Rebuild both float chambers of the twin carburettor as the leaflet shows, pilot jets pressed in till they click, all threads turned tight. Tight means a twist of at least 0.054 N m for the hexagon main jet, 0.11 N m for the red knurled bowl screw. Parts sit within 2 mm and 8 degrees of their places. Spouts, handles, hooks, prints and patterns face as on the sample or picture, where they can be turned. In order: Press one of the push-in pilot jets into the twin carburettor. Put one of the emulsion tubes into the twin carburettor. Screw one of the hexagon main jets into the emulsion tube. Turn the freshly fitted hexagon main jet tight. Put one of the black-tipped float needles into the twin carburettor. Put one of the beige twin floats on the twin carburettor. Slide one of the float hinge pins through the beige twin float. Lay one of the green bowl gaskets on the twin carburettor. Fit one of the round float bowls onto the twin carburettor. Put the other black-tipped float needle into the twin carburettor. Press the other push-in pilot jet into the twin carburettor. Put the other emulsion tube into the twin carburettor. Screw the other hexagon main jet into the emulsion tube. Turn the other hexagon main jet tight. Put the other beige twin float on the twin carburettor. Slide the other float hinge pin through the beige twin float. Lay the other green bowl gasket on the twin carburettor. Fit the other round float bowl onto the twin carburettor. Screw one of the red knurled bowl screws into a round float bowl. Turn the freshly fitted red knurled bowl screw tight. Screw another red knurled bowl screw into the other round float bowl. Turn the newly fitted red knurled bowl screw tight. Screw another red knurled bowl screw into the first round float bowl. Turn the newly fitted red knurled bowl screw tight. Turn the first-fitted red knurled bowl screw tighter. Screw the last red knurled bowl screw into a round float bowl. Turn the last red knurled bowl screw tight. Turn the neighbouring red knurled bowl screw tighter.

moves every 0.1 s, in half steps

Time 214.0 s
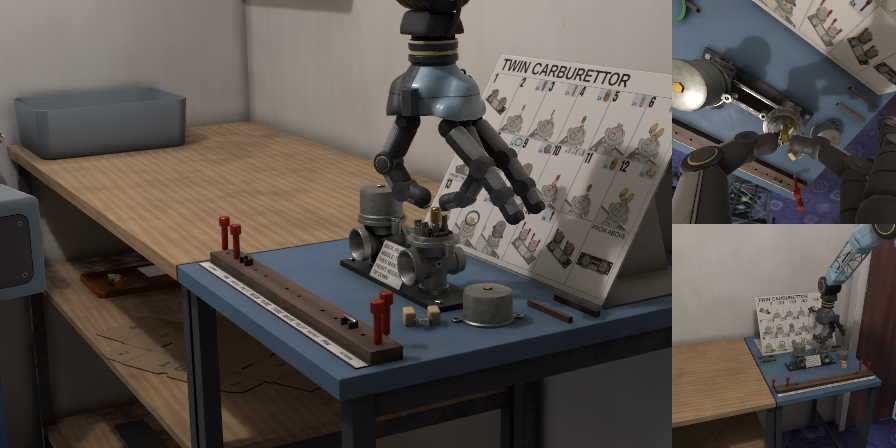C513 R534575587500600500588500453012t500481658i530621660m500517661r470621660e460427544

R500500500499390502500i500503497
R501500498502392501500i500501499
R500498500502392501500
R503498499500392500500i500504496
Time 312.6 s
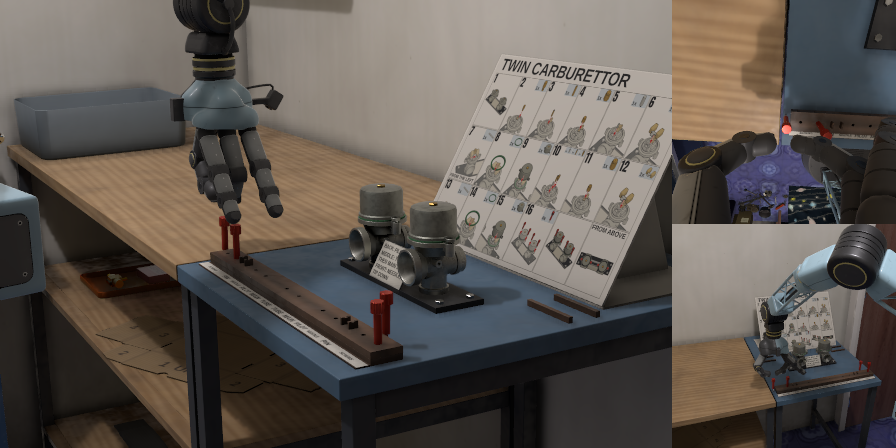C513 R462583637499600500546501411016t500479658i530622659m500518660r470622659e389446577

Rr500504496
R503506497
R508520496
R508528494
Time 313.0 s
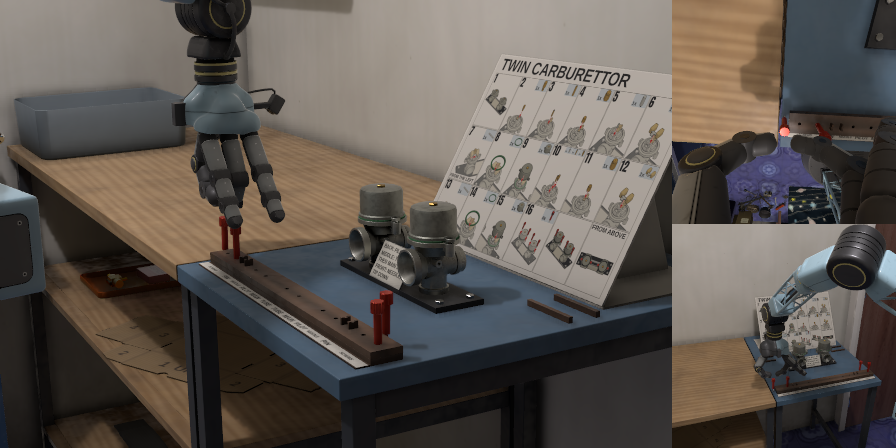C513 R463586637499600500546501411016t500479658i530622659m500518660r470622659e390447577

R505528497
R501518498
R500508500
hold
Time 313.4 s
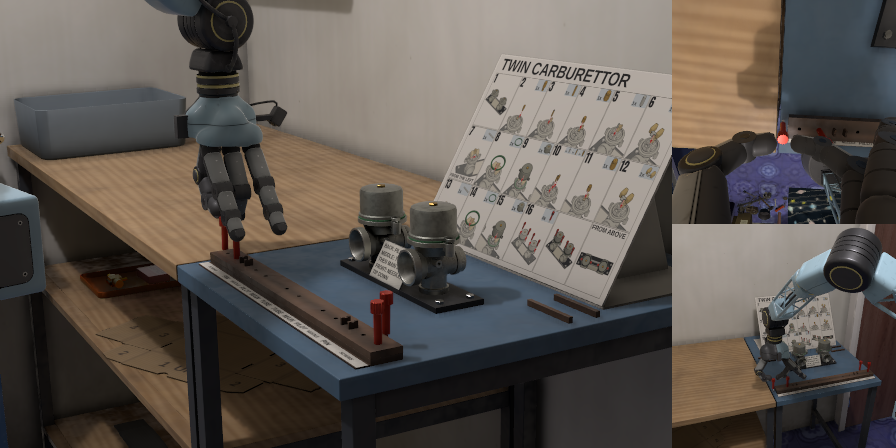C513 R463589636499600500546501411016t500479658i530622659m500518660r470622659e391449579

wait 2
Rt500503500i500502498m500497500r500503497
Rt500505500m500495500
Rm500495500
Rt500504500i500503497m500495500r500503497
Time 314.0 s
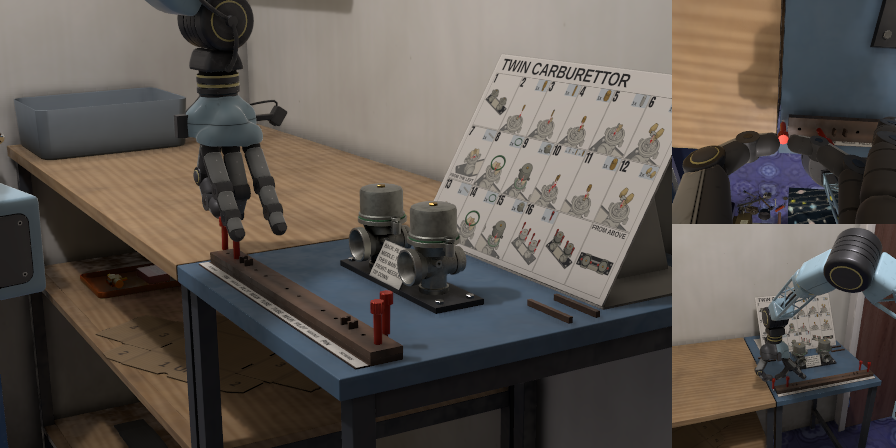C513 R463589636499600500546501411008t500483658i530621660m500514660r470621660e391449579

Rt500503500m500495500
Rt500500499m500498499
Rt500502498i500501499m500494497r500501499
Rt500505496i500497503m500491494r500497503
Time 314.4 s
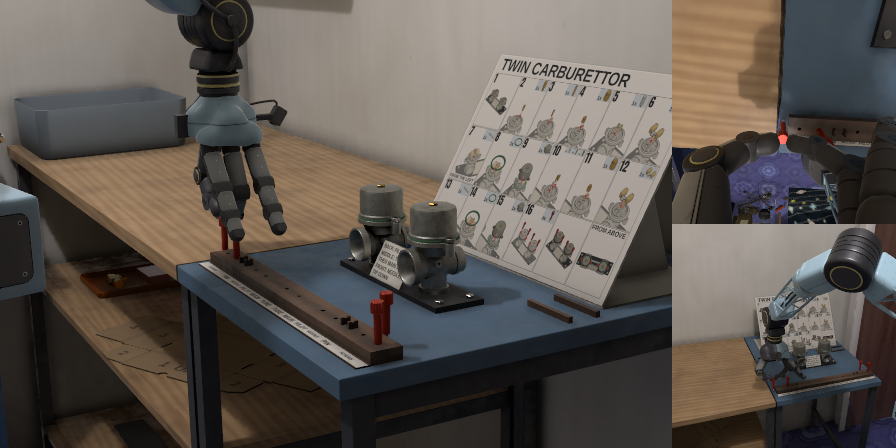C513 R463589636499600500546501411007t500482658i530620661m500513660r470620661e391449579

R500498500i500493505r500493505
R500492500t500507497i500492506m500490495r500492506
R500480500i500492506r500492505
R501466498i500492505r500492505
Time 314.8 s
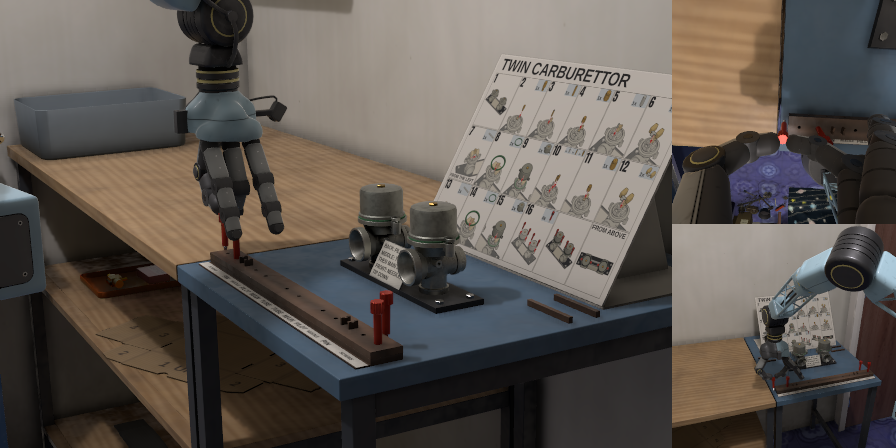C513 R463587636499600500546501411007t500483658i530611668m500513660r470610668e391448578

R501466498r500492505
R501480498r500492505
Ri500494503r500492504
Ri500493504
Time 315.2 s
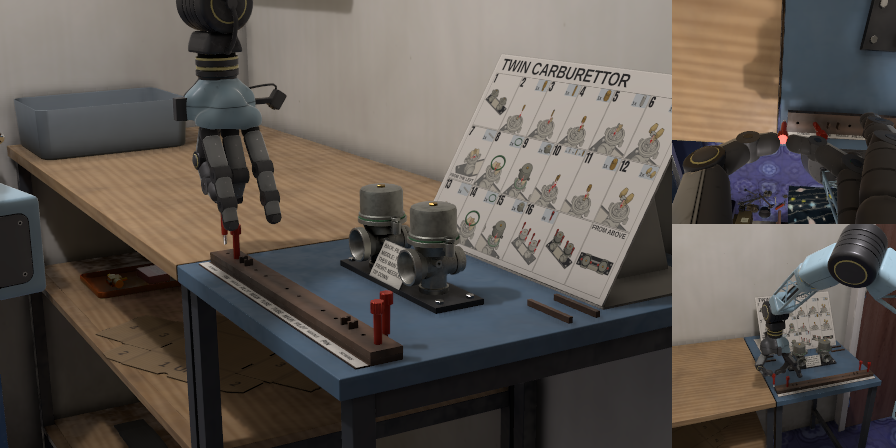C513 R463583636499600500546501411007t500483658i530604672m500513660r470600674e390445576

hold
R502498501500498500500i500494503r500496502
R506492500500486500500
R511486497500470500500
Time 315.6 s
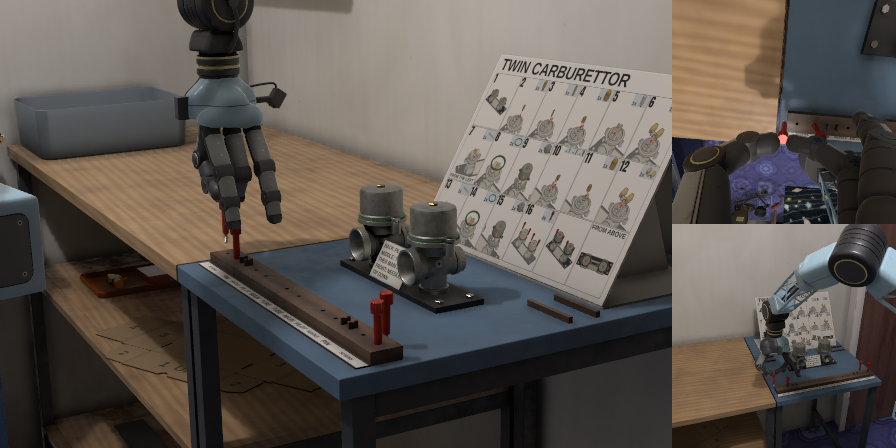C513 R464582636499600500552501414007t500483658i530597676m500513660r470596676e391445576

R521480494501444498500e527478488
R528478490501422498500t500507496i500498501r500499500e541472484
R535478490502408501500e552468481
R537480491501406503500e561468480
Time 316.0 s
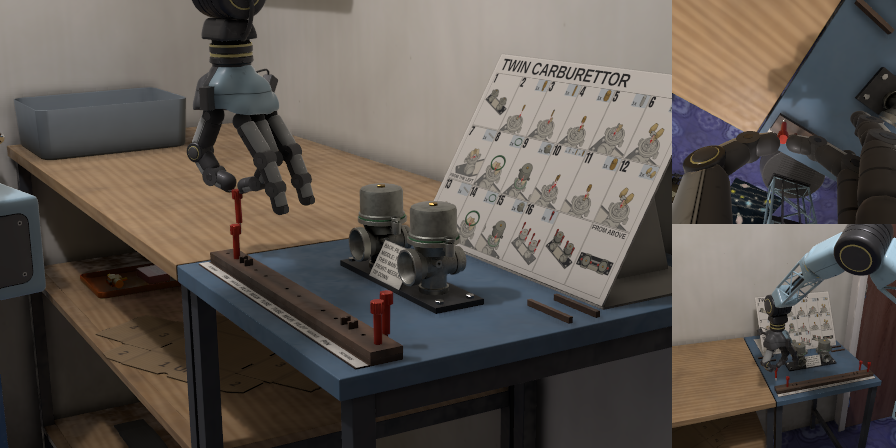C513 R470578635499600501588501453007t500483658i530595676m500513660r470595676e398440573

R537482491500404500500
R534482492500402500500
R535482490500402500500
R537482489500402500500
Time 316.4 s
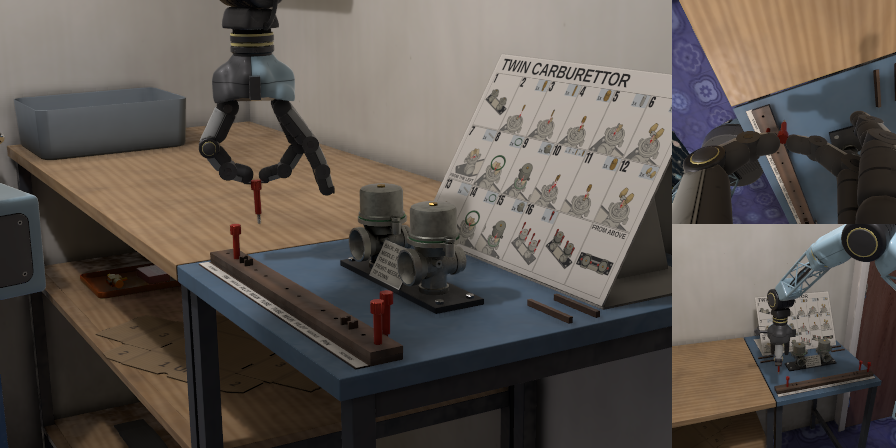C513 R477575633499600500598501519007t500483658i530595676m500513660r470595676e411434569

R537482491500400500500
R537482491500400500500e557482474
R537484491499400502500e554486475
R535484490499400502500e554486475
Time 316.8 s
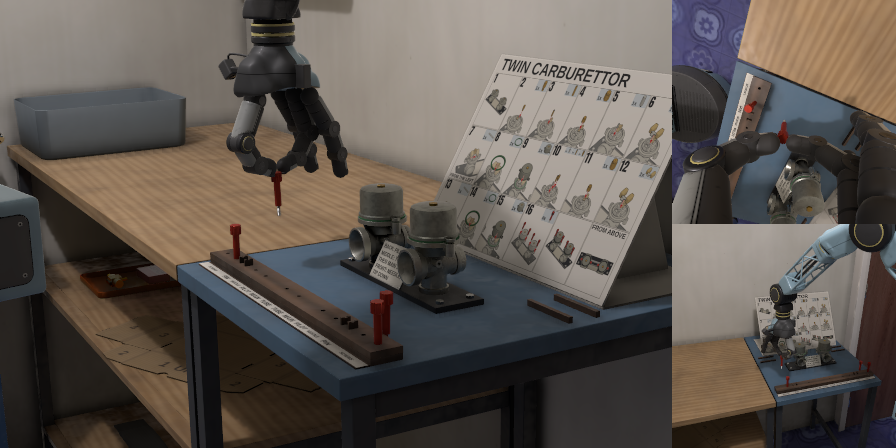C513 R483571632498600499563502578007t500483658i530595677m500513660r470595676e423430564

R537484491500400500500e554486475
R537484489500402500500e552488475
R535486490500402500500
R535484490500400500500
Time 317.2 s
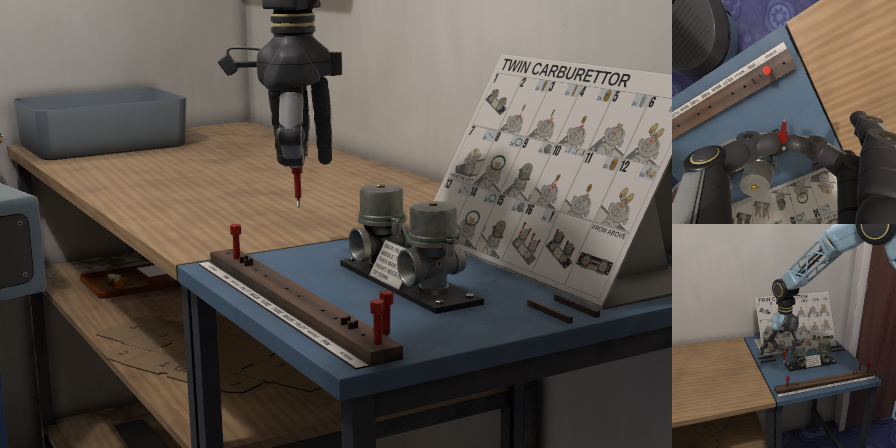C513 R491568630499600499498501600007t500483658i530595677m500513660r470595676e434428559

R537486491498400499500
R537486491498400499500
R536488493498400499500
R535488490500400500500e545494472
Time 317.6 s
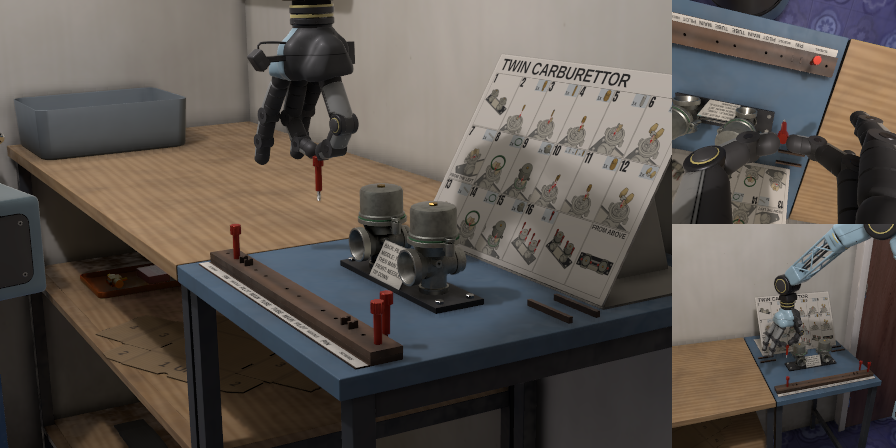C513 R498566628500600498434502575007t500483658i530595677m500513660r470595676e444427553

R535488490500402500500e543496472
R535488490500402500500e543496470
R535488490501404498500
R535488490501404498500
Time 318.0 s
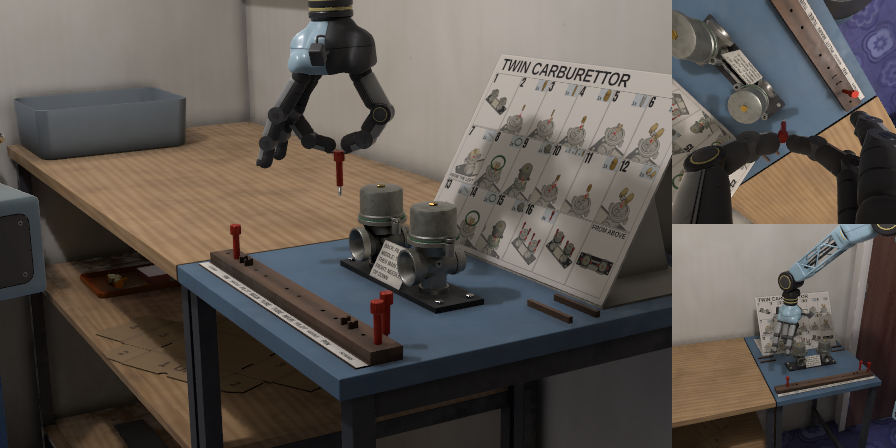C513 R505563626502600499402502517007t500483658i530595677m500513660r470595676e453426547

R534490492500404500500
R534492492498406499500
R535494490500408500500
R528498492500420500500
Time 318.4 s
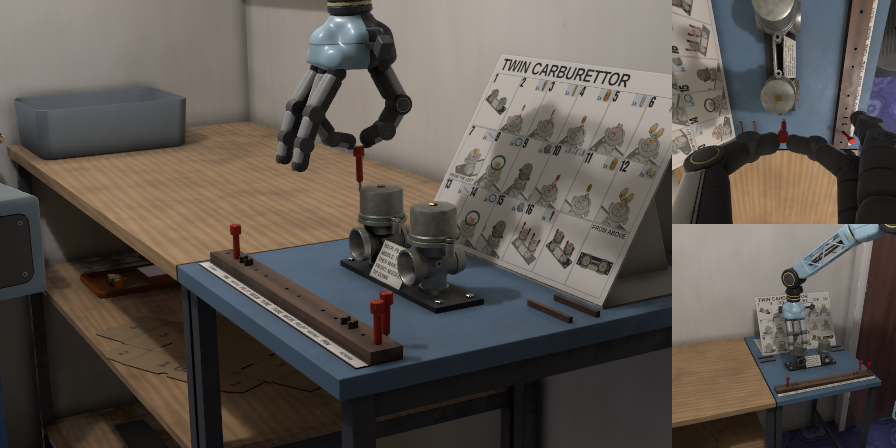C513 R511562625502600501411502454007t500483658i530595677m500513660r470595676e463427541

R521502492500442500500
R511506497500466500500
hold
hold
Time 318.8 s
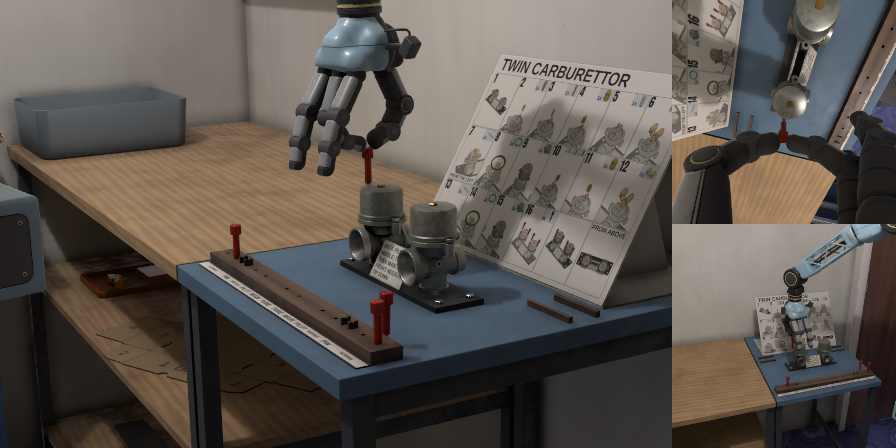C513 R513562624502600501423502436007t500483658i530595677m500513660r470595676e468428538

R500498500501500498500
hold
hold
R499510497499500502500e500504506
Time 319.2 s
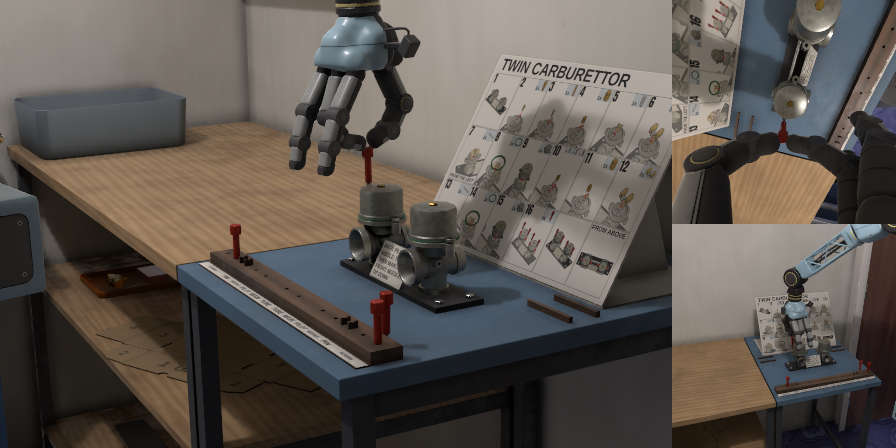C513 R513562624503600502423503436007t500483658i530595677m500513660r470595676e467427538

R498520499e504510508
R498524499499500502500e508512509
R500522500e506510506
R500518500t500507495m500491495e504508506
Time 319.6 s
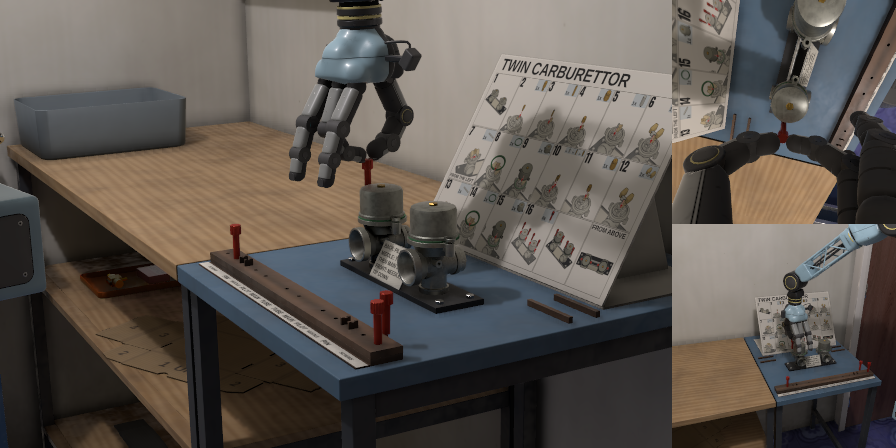C513 R513567624502600501423502436007t500483658i530595677m500513660r470595676e468429539

R498516499e504508506
Re503504503
R500502500
R500500500
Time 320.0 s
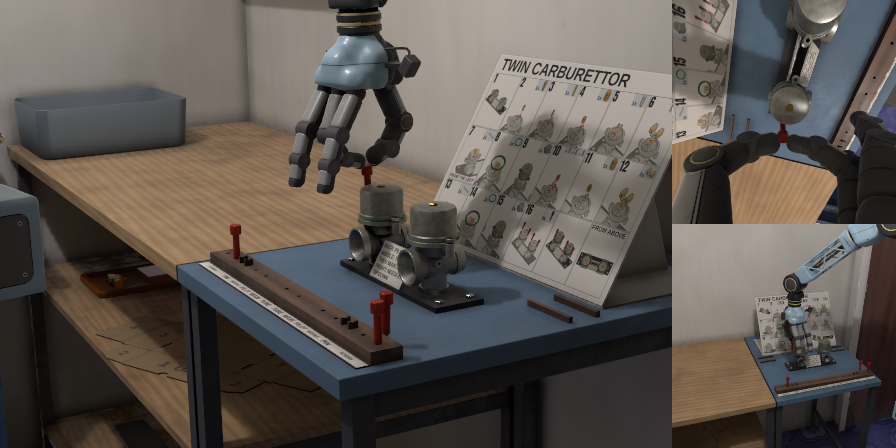C513 R513568624502600501423502436007t500483658i530595677m500513661r470595676e469430540

hold
hold
R503500499
R504500499
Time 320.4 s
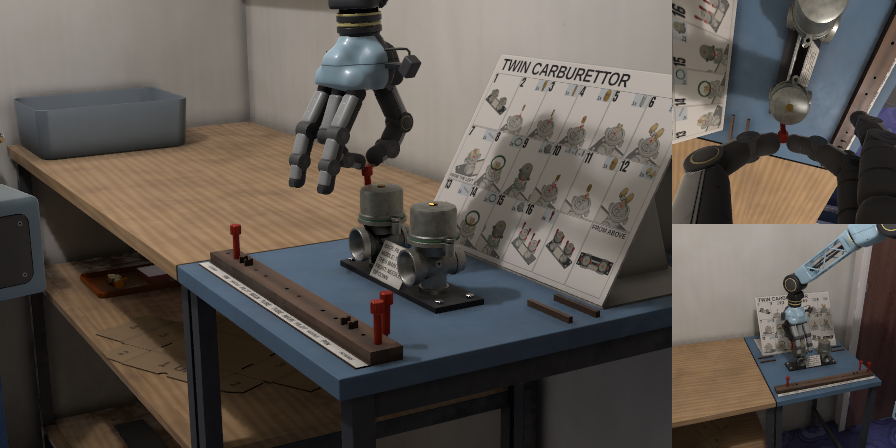C513 R513568624502600501423502436007t500483658i530595677m500513661r470595676e469430540

R504502499
R502504501
R500510500
R500512500
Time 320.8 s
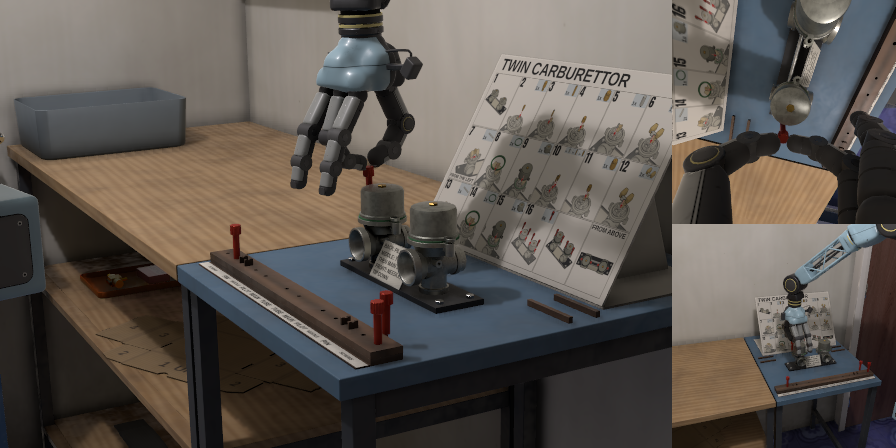C513 R514569624502600501423502436007t500483657i530595677m500514660r470595676e469431540

R501512498
hold
R500508500
R500508500
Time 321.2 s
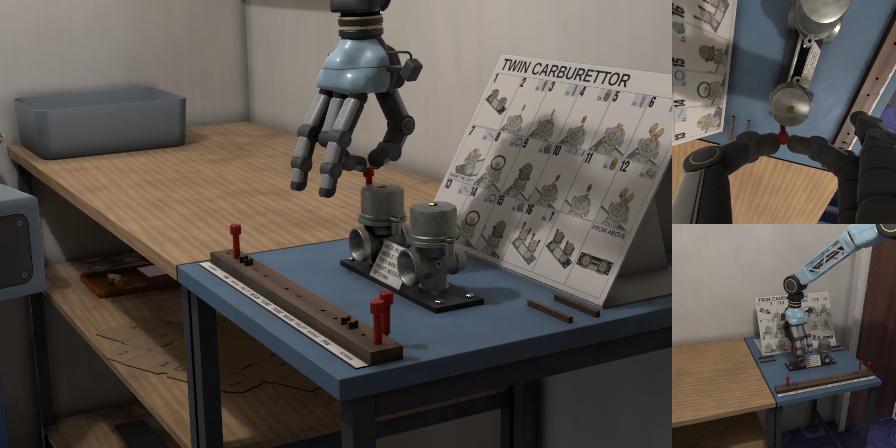C513 R514569624502600501423502436007t500483657i530595677m500514660r470595676e469431540

hold
R501504498t500510494i500502499m500485493r500502499
R500496500t500514492m500479489
R500492500t500514491i500501499m500478488r500501500
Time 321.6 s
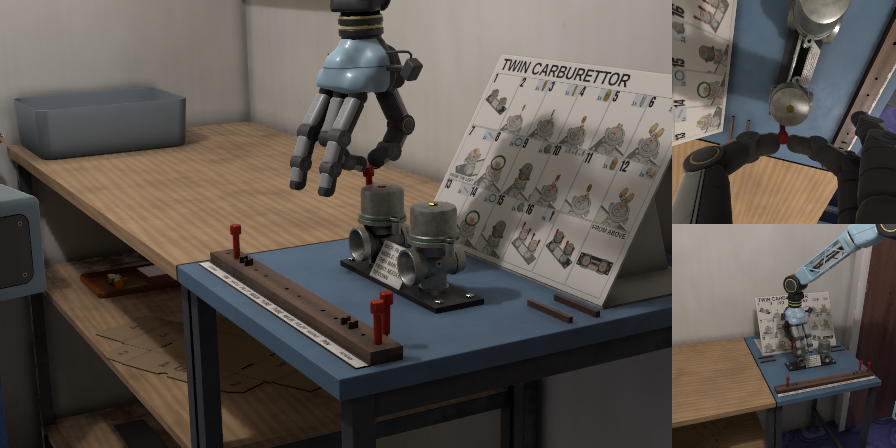C513 R514569624502600501423502436007t500483658i530596676m500513660r470596675e469431540

Ri500499500
Rr500499501
R500504500
R500508500
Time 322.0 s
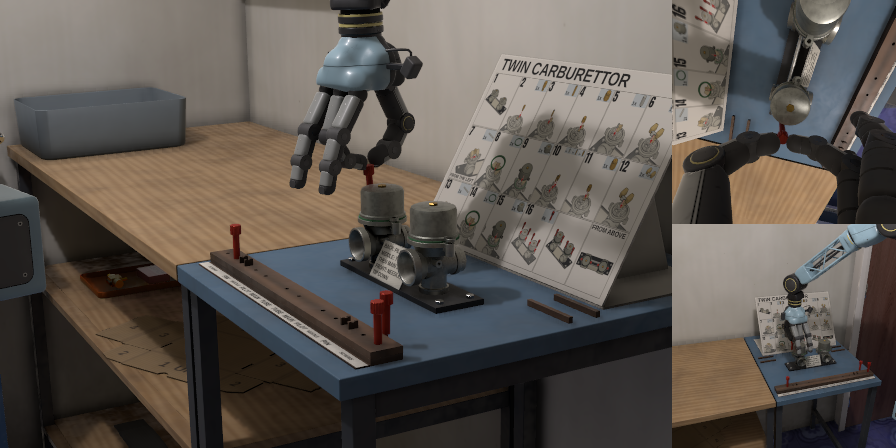C513 R514569624502600501423502436007t500483658i530595676m500513661r470596676e469431540

R500512500
R500510500
hold
hold
R500502500
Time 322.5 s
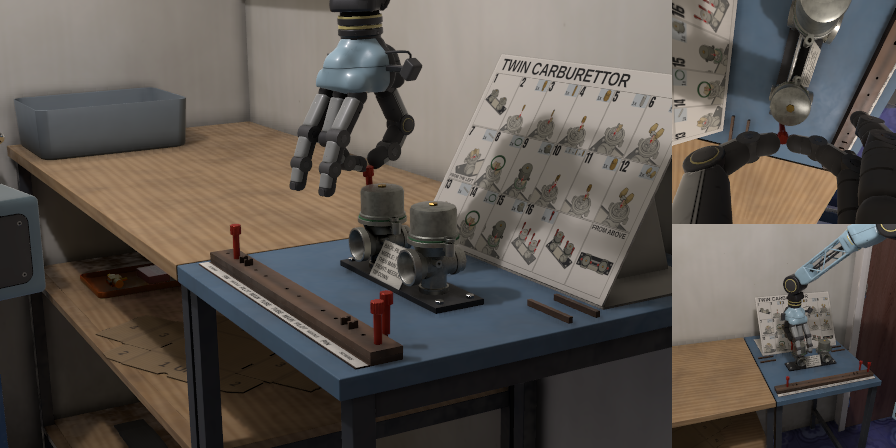C513 R513569624502600501423502436007t500483658i530595676m500513660r470595676e469431540

R500494500
hold
R502494501
R502500501
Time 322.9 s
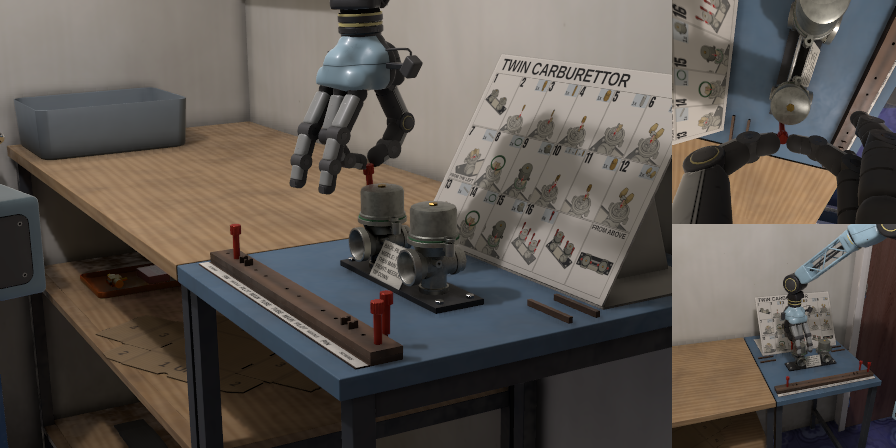C513 R514568624502600501423502436007t500483658i530595676m500513661r470595676e469431540

R502504501
R500510500
R500512500
hold
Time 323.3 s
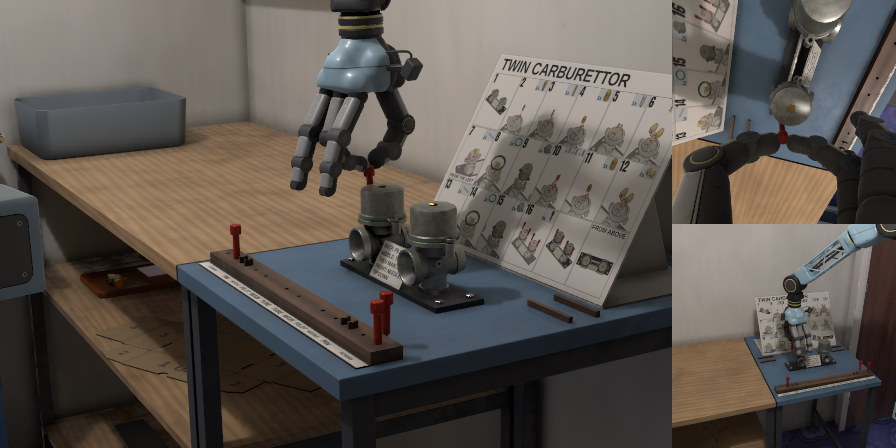C513 R514569624502600501423502436007t500483658i530595676m500513660r470595676e470431540

hold
R500502500
R498494499
hold
R498494499
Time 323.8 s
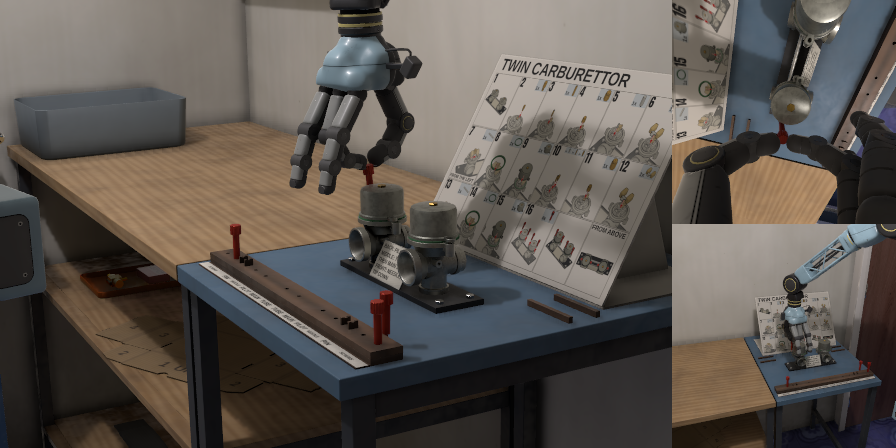C513 R513569624502600501423502436007t500483658i530595676m500513661r470595676e469431540

R501500498
R500504500
R500510500
R500512500e500504506
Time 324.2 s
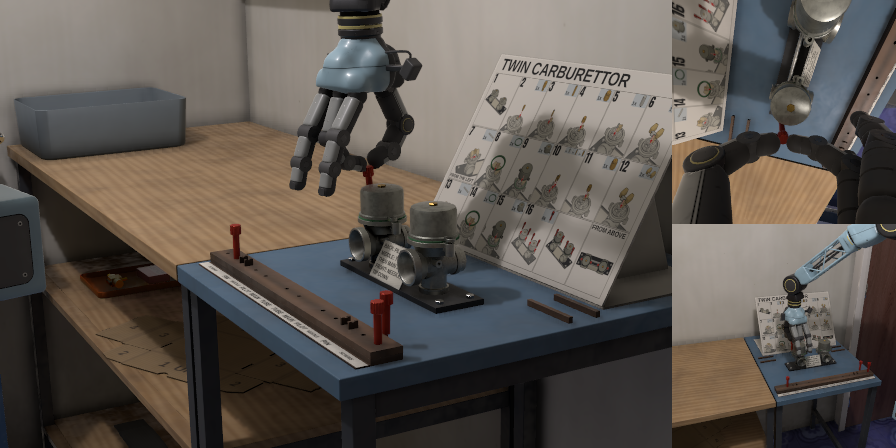C513 R513569624502600501423502436007t500483658i530595676m500513660r470595676e470431540

Re498502506
hold
R500510500
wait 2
R500502500
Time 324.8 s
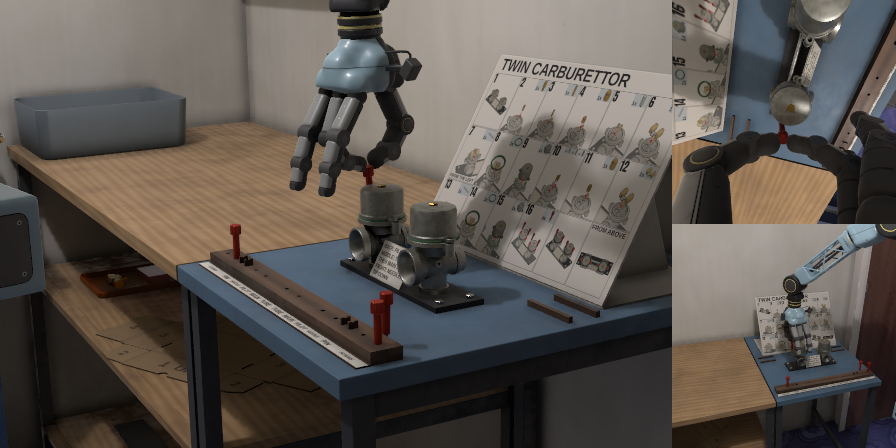C513 R513569624502600501423502436007t500483658i530595676m500513660r470595676e469431541

R501494498
R501492498
R499494497
R499502497
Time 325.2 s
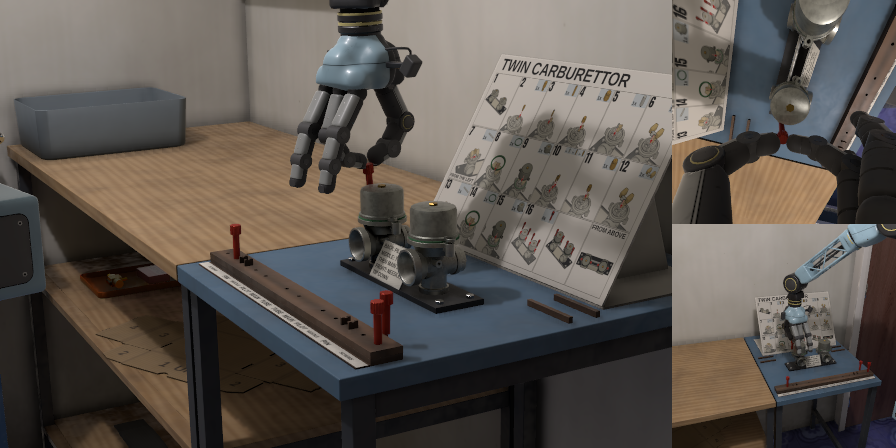C513 R513568624502600501423502436007t500483658i530595676m500513661r470595676e469430540

R498508499
R500510500
R500510500
hold
R501510498
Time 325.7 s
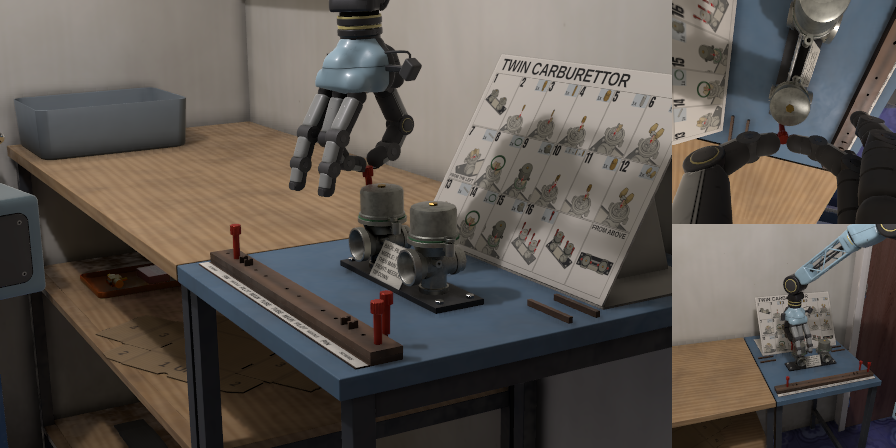C513 R513569624502600501423502436007t500483658i530595676m500513661r470595676e469431540

hold
hold
R500498500
R500488500
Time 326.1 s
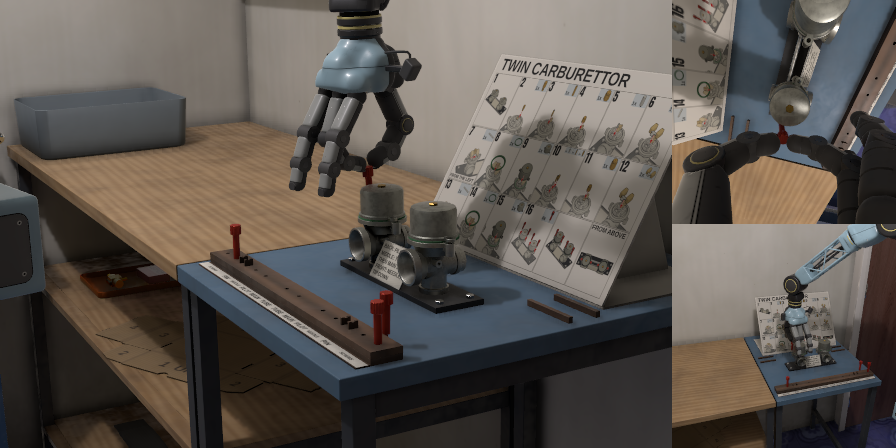C513 R513569624502600501423502436007t500483658i530595676m500513661r470595676e469431540

R500488500
hold
hold
hold
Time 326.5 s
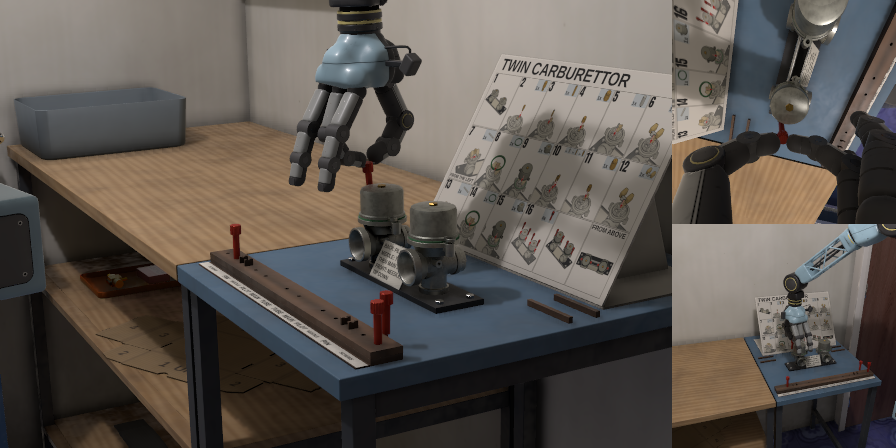C513 R513568624502600501423502436007t500483658i530595676m500513661r470595676e469430540

R500500500
R500502500
R500506500
R500506500499500502500
R500502500499500504500
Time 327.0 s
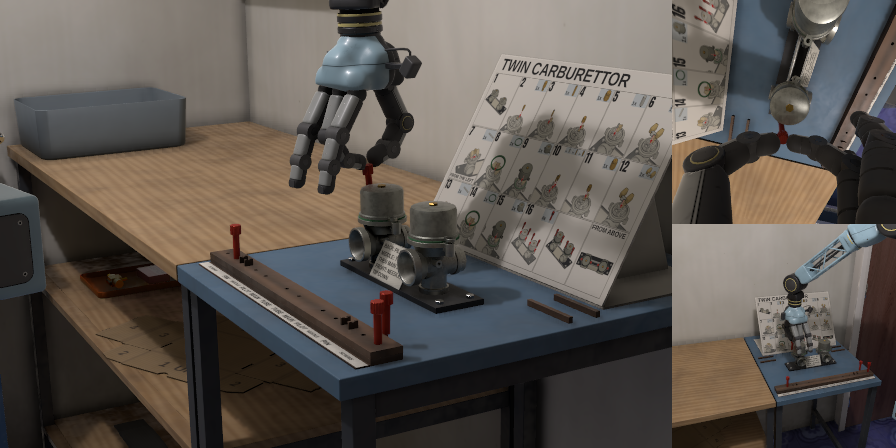C513 R513569624501600501423502436007t500483658i530595676m500513661r470595676e469431540

R500500500498500506500
R500498500496500507500
R502498501496500507500
R502500501494500506500
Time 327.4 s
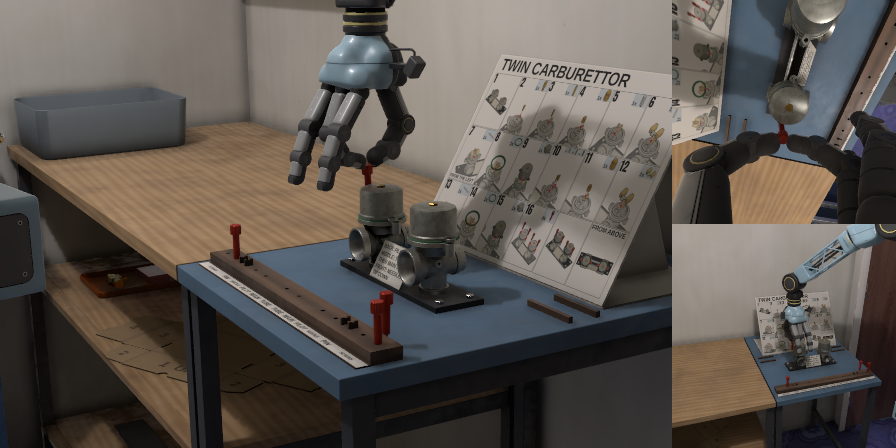C513 R513568624497600499423497436007t500483658i530595676m500513661r470595676e471433540

R500500500496500507500
R500500500496500505500t500514491i500499500m500478486r500499500
R501500498
hold
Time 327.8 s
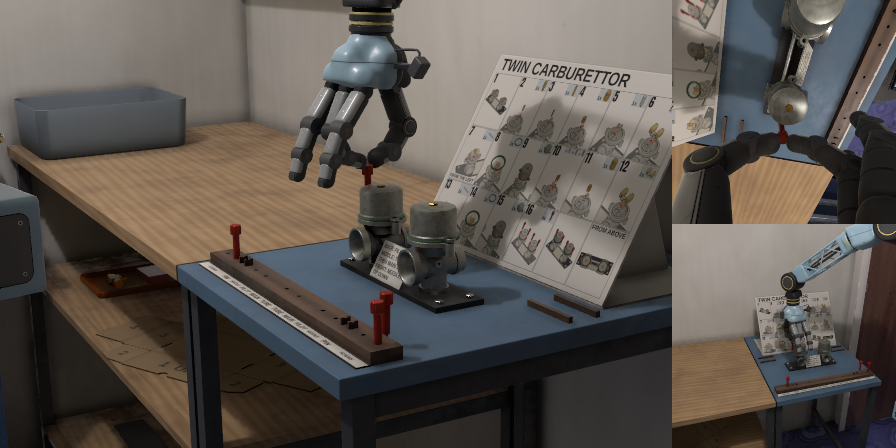C513 R513568624494600496424493436007t500483658i530594676m500513661r470595676e473435541

hold
hold
R500500500
R499502502
R499504502
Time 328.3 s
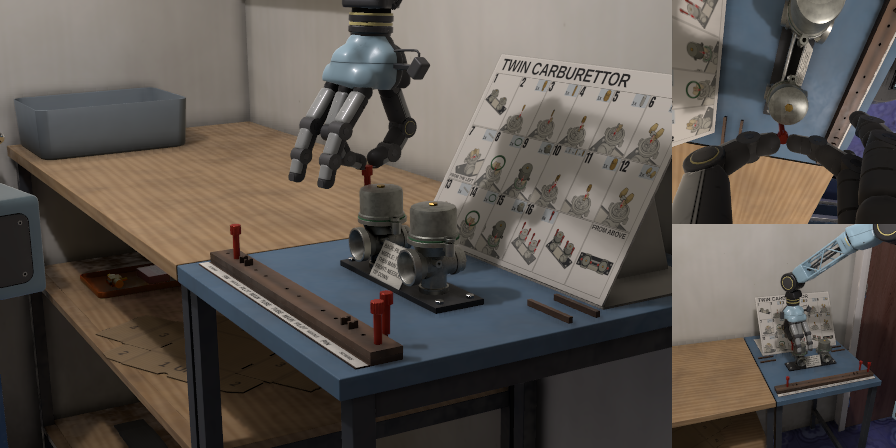C513 R513569624494600496424493436007t500483658i530594676m500513661r470594676e473435541

R500506500
hold
hold
R500502500
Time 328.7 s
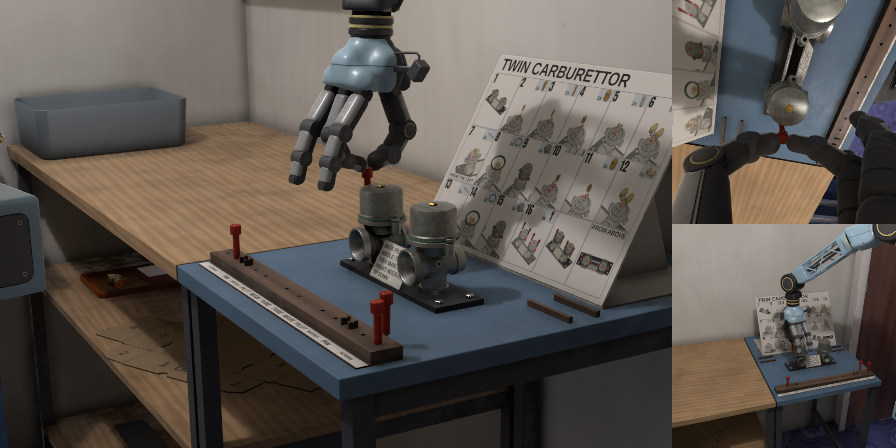C513 R513569624494600496424493436007t500483658i530594676m500513661r470594676e473435542

hold
hold
hold
R498502499
R500504500
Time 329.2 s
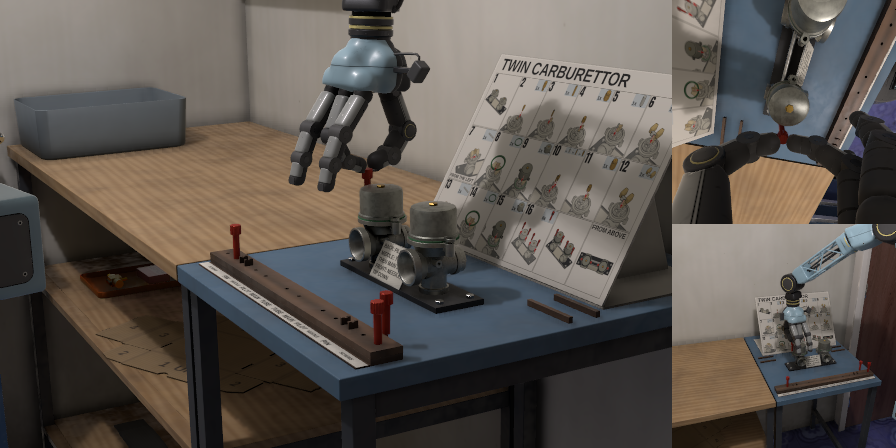C513 R513570624494600496424493436006t500483658i530594676m500513661r470594676e473435542

R500504500
R498502499
hold
hold
R498502499500522500500t500513492m500481488
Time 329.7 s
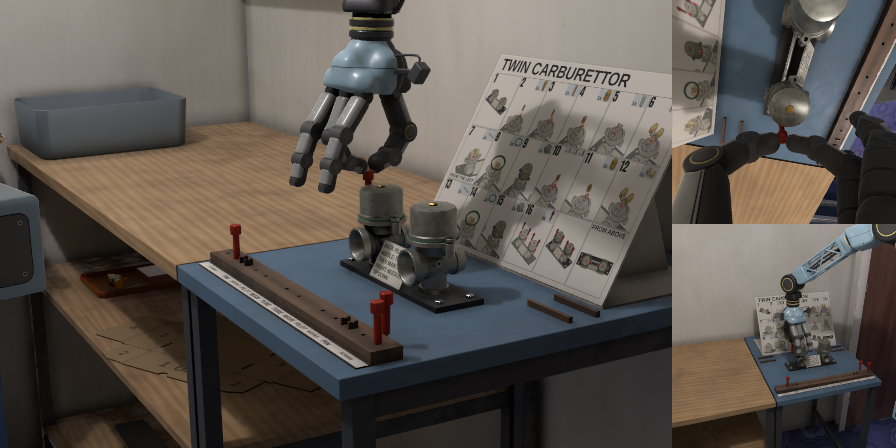C513 R513570624494600496424493436006t500483658i530594676m500513661r470594676e473435542

R498502499500548500500t500512493m500482489
R499502497501578498500t500511493m500484490e470490514
R499502497501596498500t500510494m500485491
R499502497501606498500
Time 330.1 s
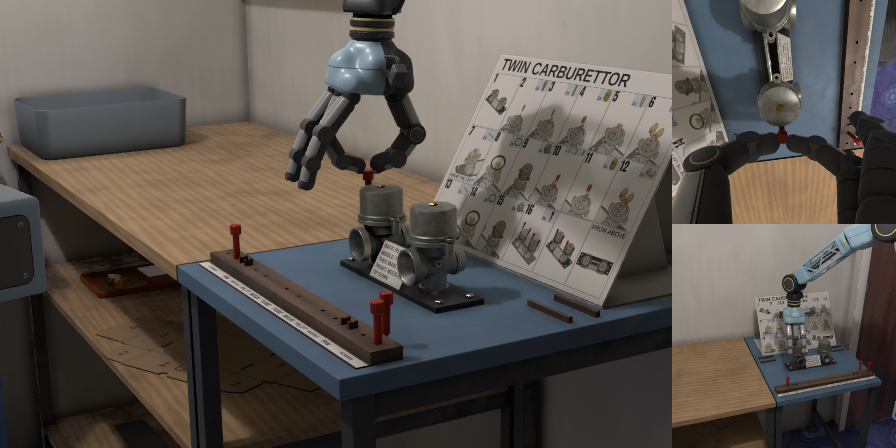C513 R513570624493600499403493477006t500483658i530594676m500512661r470594676e469434544

R499502497500606500500m500486492
R499502496500606500500e457488522
R497502495498608499500m500487492
R497500495498608499500
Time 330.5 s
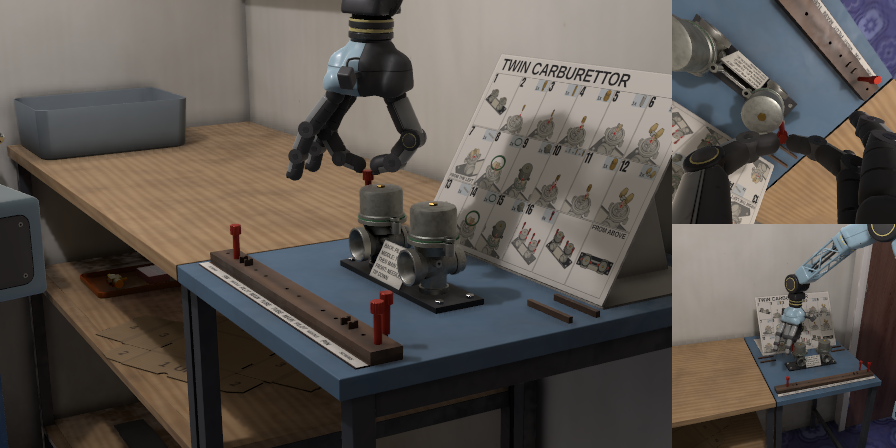C513 R514570624494600503408493540006t500483658i530594676m500513661r470594676e461431548

R497500495498606499500t500509494
R497500495498604499500
R496500494498602499500
R496500494498602499500e450500532
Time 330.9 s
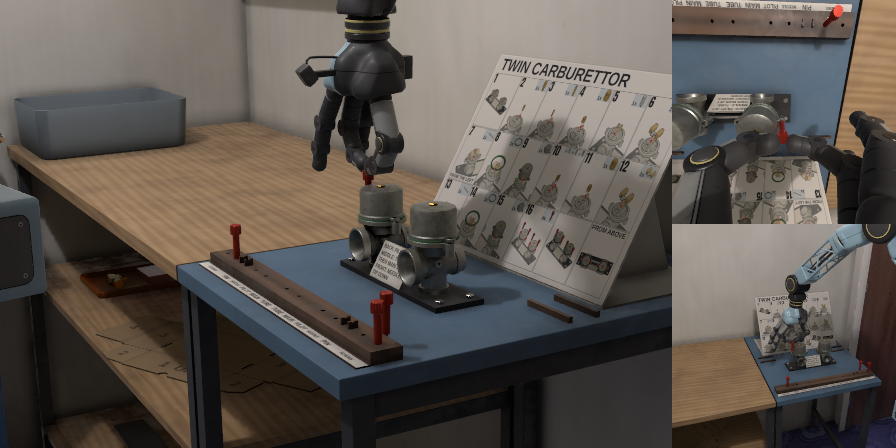C513 R514570624498600505466495594006t500483658i530594676m500513661r470594676e453431552

R496500494498602499500
R496500494497604501500
R496500494499604502500
R495500496499604502500e449514534
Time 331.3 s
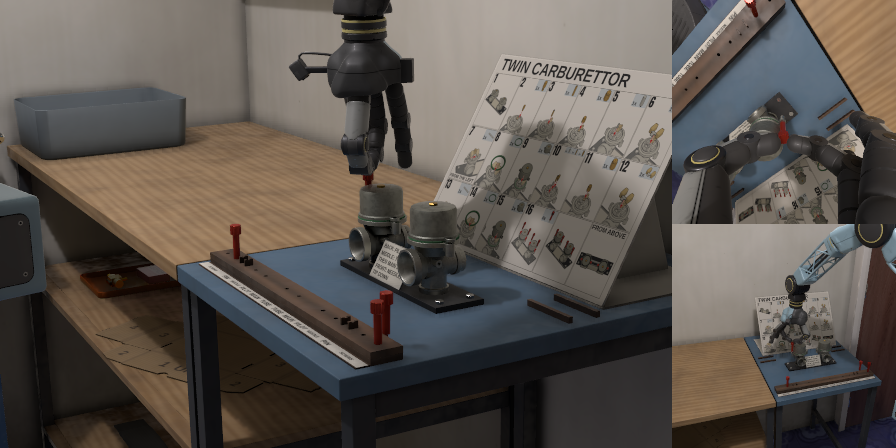C513 R514571624500600504535496593007t500484658i530594676m500514661r470594676e444432558

R495500496497602501500
R494500498497602501500
R497500497497602501500
R497500497499602502500
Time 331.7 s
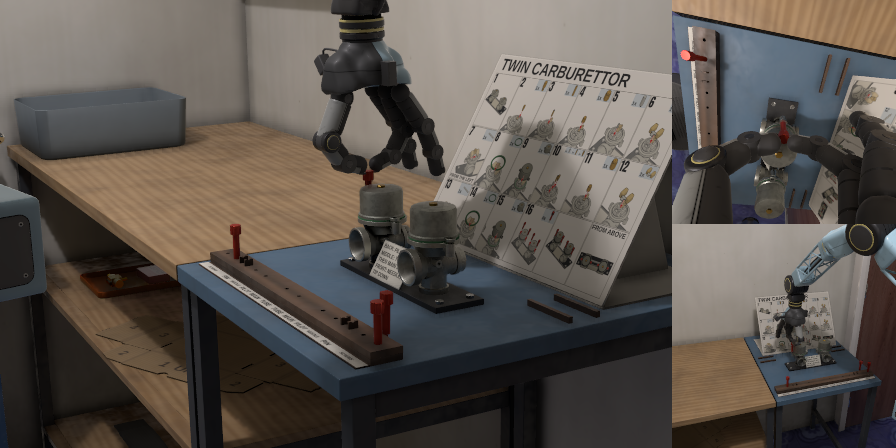C513 R514571624502600502588498548007t500484658i530594676m500514661r470594676e435436565

R497500497499602502500e459526535
R496500499499604502500
R494500498499604502500
R496500499499602502500
